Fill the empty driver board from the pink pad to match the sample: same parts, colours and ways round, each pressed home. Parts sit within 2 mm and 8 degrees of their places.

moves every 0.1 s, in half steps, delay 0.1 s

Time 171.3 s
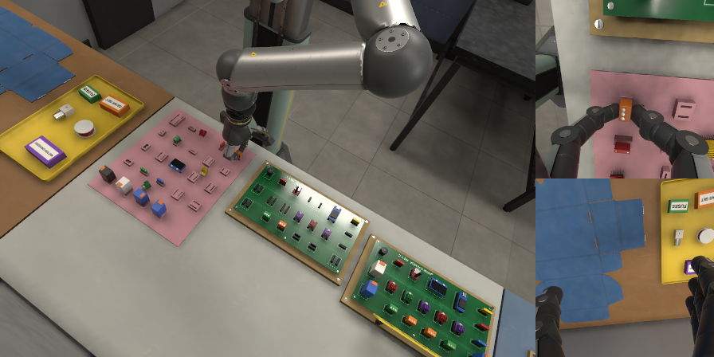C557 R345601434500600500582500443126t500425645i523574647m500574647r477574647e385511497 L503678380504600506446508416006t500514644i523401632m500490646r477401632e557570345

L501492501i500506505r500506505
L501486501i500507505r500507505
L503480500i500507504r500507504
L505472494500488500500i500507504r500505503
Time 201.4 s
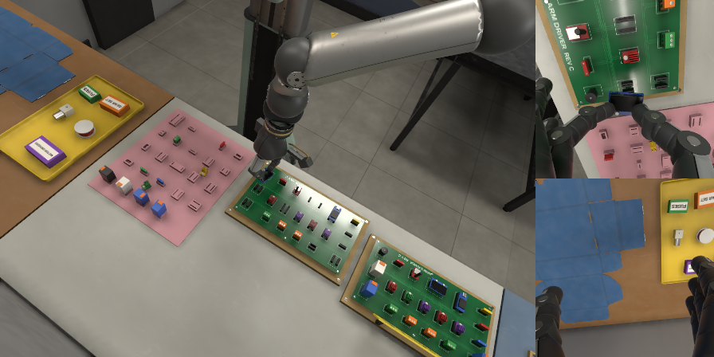C557 R345601434500600500582500443126t500425645i523574647m500574647r477574647e385511497 L523657351496600498424495435016t500516645i523421645m500482646r477422645e592553355

L597502475499584499500
L591506478499588499500
L580516481499590499500
L567526483499588499500
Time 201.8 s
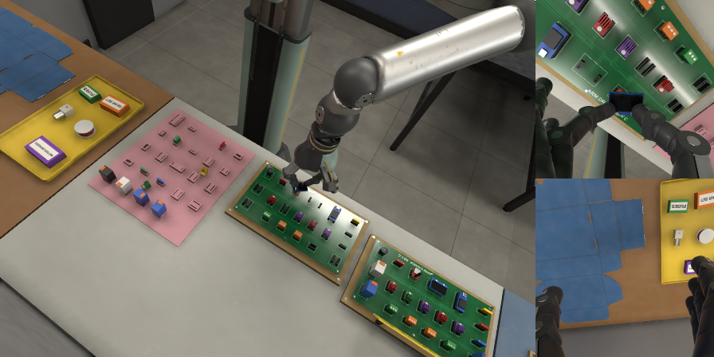C557 R345601434500600500582500443126t500425645i523574647m500574647r477574647e385511497 L542658346495600500401495486016t500516645i523421645m500482646r477422645e612560369

L549532488499578499500
L527534495500560500500
L511528500500532500500e493506496
L504520501e491504495
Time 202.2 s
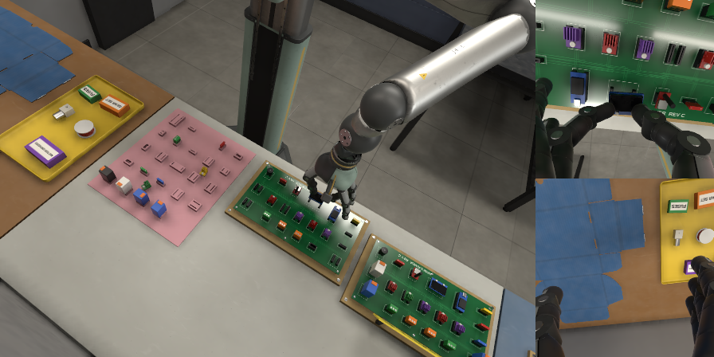C557 R346601434500600500582500443126t500425645i523574647m500574647r477574647e385511497 L555664343496600502411495545016t500516645i523421645m500482646r477422645e617563374

L500508503499502499500e493502496
Le494500497
hold
hold
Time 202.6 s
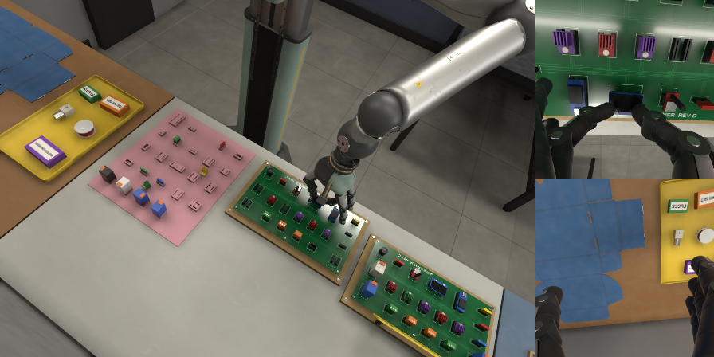C557 R345601434500600500582500443126t500425645i523574647m500574647r477574647e385512497 L555668343496600502415496553016t500516645i523421645m500482646r477422645e617564373

hold
hold
L499498501
L497498503
hold
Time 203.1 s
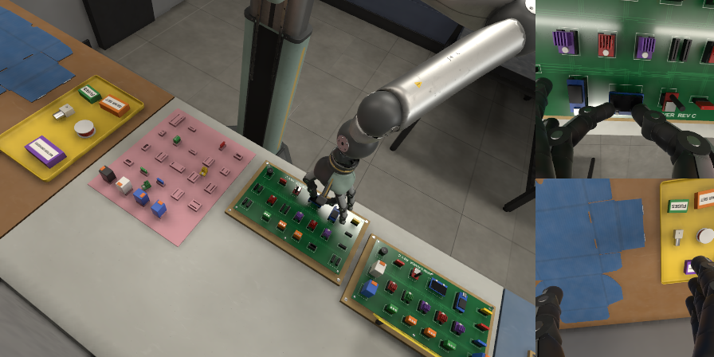C557 R345601434500600500582500443126t500425645i523574647m500574647r477574647e385512497 L555668343496600502415496553016t500516645i523421645m500482646r477422645e617564373

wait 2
L500500503
L502502504499498499500
L502504504500498497500
L502506504
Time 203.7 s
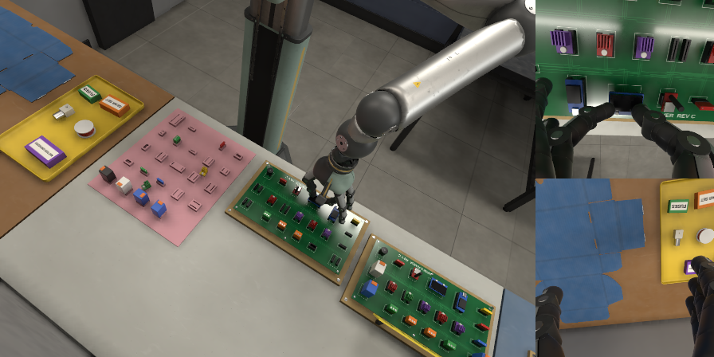C557 R345601434500600500582500443126t500425645i523574647m500574647r477574647e385512497 L555668343497600502415496553016t500516645i523421645m500482646r477422645e616564373

L501510501
L503510503
L495512509t500492496i500501500m500525487r500501500
L492512509t500495498
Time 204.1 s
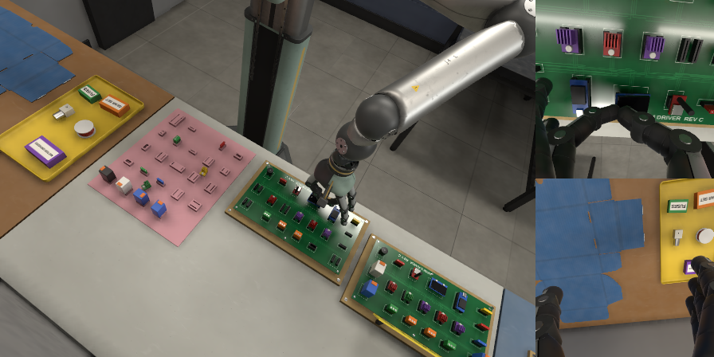C557 R346600433500600500582500443126t500425645i523574647m500574647r477574647e385512497 L557670343498600502414498552000t500501638i523422645m500489643r477422645e616564372

L492508509
hold
hold
L499498501500500500500
